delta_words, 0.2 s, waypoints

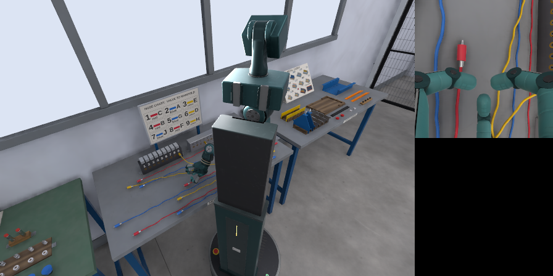R -185 971 866, -66 73 18, -9 -32 94, 22, tips 0 -19 136, 16 9 137, -17 10 136. Base. Camera 1030, -5 62 79, 100 8 0

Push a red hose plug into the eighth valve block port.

R right 8 down 2 near 5 ccw 8 tipright 3 open 1t500499499i500501500m500500500 B500500500
